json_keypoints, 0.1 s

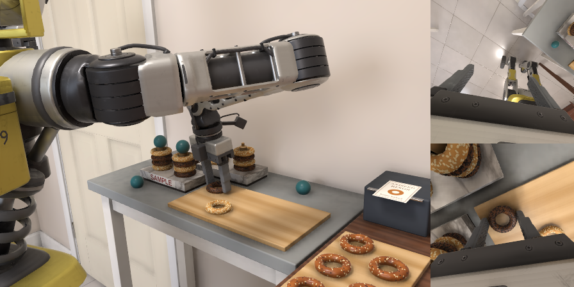R 399 -211 868, 12 -8 -99, -52 -85 0, 58. L 300 269 1140, 0 0 -100, 0 -100 0, 110. Base. Camera -439 -580 1233, 88 39 -28, 39 -92 -6
{"right": {"points": [385.0, -202.4, 986.7, 419.2, -178.3, 867.7, 378.6, -244.5, 868.0]}, "left": {"points": [300.4, 269.1, 1260.2, 300.4, 204.1, 1140.2, 300.4, 334.1, 1140.2]}, "base": [0.0, 0.0, 0.000]}

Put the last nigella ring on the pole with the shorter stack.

{"right": {"points": [384.6, -202.5, 984.9, 418.3, -179.3, 865.9, 378.9, -243.7, 866.2]}, "left": {"points": [300.3, 269.2, 1260.1, 300.3, 204.2, 1140.1, 300.3, 334.2, 1140.1]}, "base": [0.0, 0.1, 0.000]}
